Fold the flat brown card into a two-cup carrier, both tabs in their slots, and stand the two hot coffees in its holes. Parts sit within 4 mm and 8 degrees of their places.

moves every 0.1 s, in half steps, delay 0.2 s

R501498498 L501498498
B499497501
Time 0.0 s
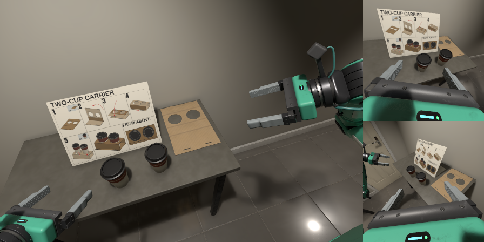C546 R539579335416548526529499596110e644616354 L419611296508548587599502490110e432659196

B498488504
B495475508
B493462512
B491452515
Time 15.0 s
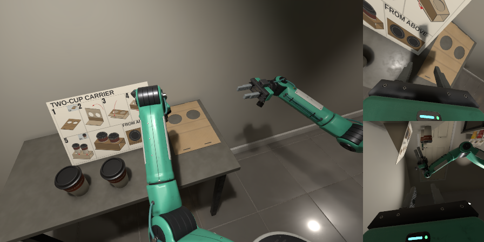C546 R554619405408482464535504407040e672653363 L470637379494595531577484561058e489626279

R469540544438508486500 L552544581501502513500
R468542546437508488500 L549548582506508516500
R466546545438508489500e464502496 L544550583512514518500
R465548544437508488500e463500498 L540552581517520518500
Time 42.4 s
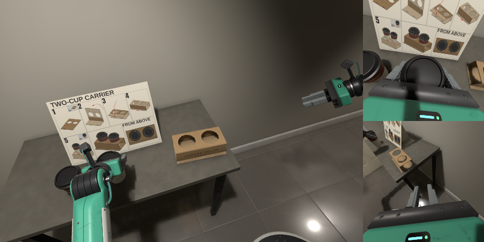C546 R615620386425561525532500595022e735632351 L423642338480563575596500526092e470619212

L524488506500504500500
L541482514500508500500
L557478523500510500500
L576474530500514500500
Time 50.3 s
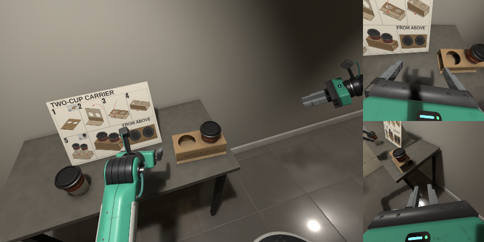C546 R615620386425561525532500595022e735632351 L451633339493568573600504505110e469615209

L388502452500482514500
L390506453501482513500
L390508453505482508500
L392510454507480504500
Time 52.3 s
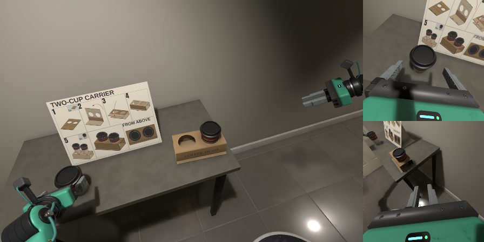C546 R615620386425561525532500595022e735632351 L391640313467561572591500542110e470613203

hold
L500502507
L494506517
L486514529
L479520539499500502500
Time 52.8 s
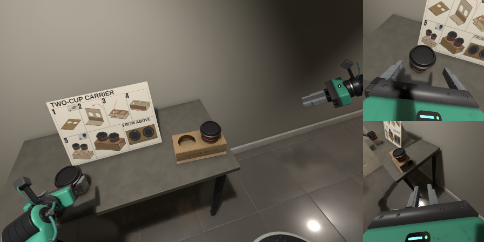C546 R615620386425561526532500595022e735632351 L391641314467561572591500542110e470614205

L478528545
L478530548
L482530543
L485526538
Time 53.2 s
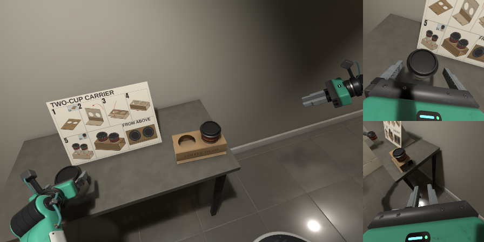C546 R615620386425561525532500595022e734632351 L387646322467562572591500541110e469619218

L488520526
L492512516
hold
L502498501
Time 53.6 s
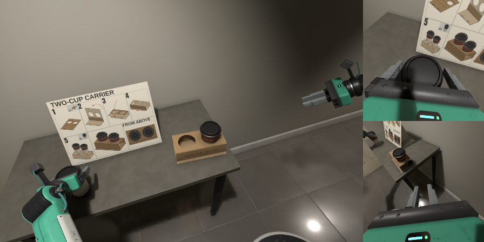C546 R615620386425561525532500595022e735632351 L383652330467562572591500541110e470621228

hold
L503498499500500500492
hold
L503498499500500500492
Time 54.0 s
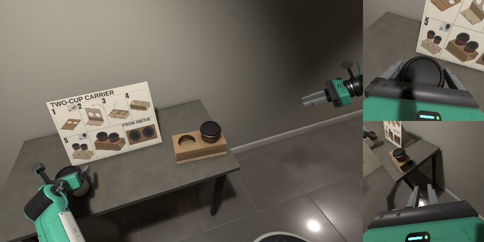C546 R615620386425561525532500595022e735632351 L383653330467562572591500542109e470621228

hold
L503496499500500500492
hold
hold
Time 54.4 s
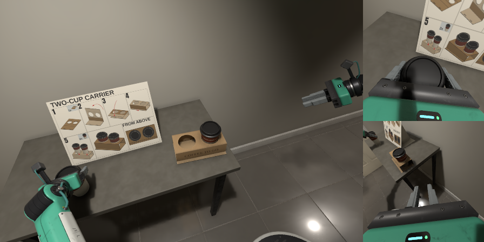C546 R615620386425561525532500595022e735632351 L383653330467562571591500542092e470621228

L503488499
L503478499500500500492
L501458498
L502446497
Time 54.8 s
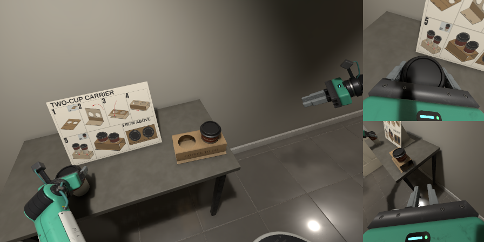C546 R614620386425561525532500595022e735632351 L383652331467562571591500542092e470621228

L503446495
L502458497
L503476499
L503490499
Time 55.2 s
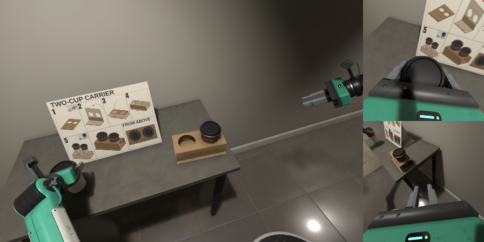C546 R615620386425561525532500595022e735632351 L383642330467562571591500542092e468617227

hold
hold
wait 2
L512492503500504500500
L526490507500508500500
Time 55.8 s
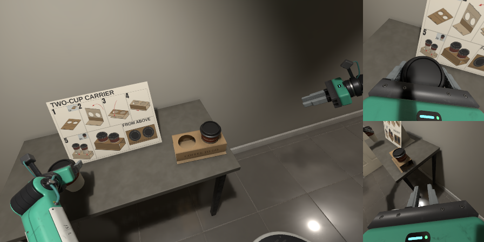C546 R614620386425561525532500595022e735632351 L383642330467562571591500542092e468617227

L545486515500514500500
L562484521500520500500
L580482531500528500500
L594478535500534500500
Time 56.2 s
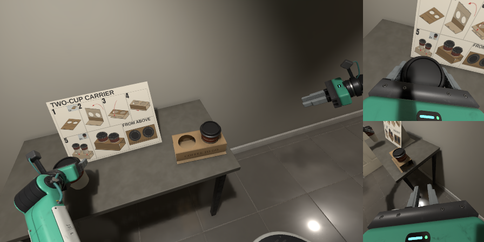C546 R614620386425561525532500595022e735632351 L391640334474562574594500533092e468617225

L604474539500538500500
L608474539500540500500
L610474540500540500500
L611476538502538501500
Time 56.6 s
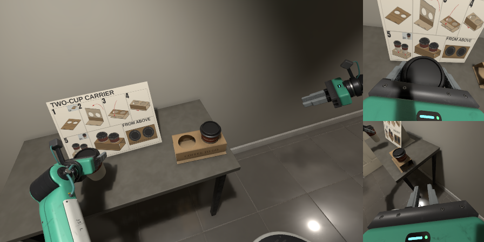C546 R615620386425561525532500595022e735632351 L411636342494562578600500508092e469618225

L611476538502538501500
L611478538500540500500
L611478538500540500500
L612482537500538500500
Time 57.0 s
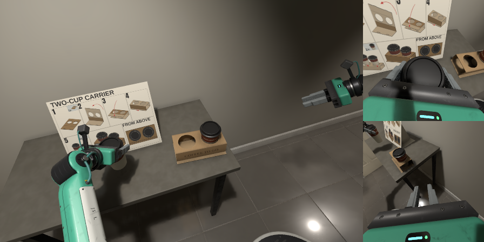C546 R615620386425561525532500595022e735632351 L433632350515562577598501480092e469620229

L612484537500538500500
L610486536500538500500
L610486536500538500500
L611490534500538500500
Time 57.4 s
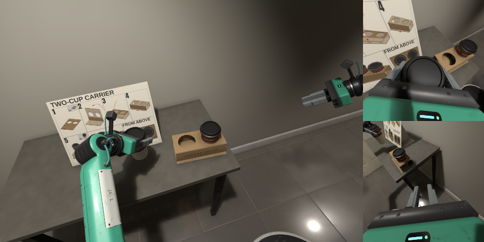C546 R615620386425561525532500595022e735632351 L456629359535562570589501454092e471621237

L607496533500538500500
L608498532500538500500
L605500530500538500500
L600502529500536500500
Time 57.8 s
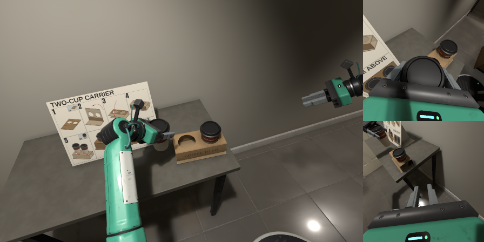C546 R615620386425561525532500595022e735632351 L479629366553562557573500432092e473623249

L586504525500532500500
L571504520500526500500
L549500513500518500500
L532500506500510500500
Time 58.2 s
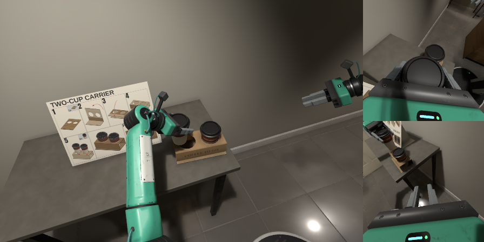C546 R615620386425561525532500595022e735632351 L497631373565562543555500417092e478624261

L513498501
L506498499500502500500
hold
L499496497
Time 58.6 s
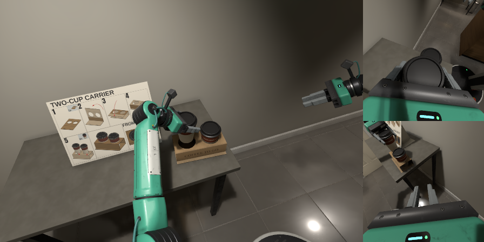C546 R615620386425561525532500595022e735632351 L501631374567562540551500414092e479624264

hold
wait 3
L498498496
hold
hold
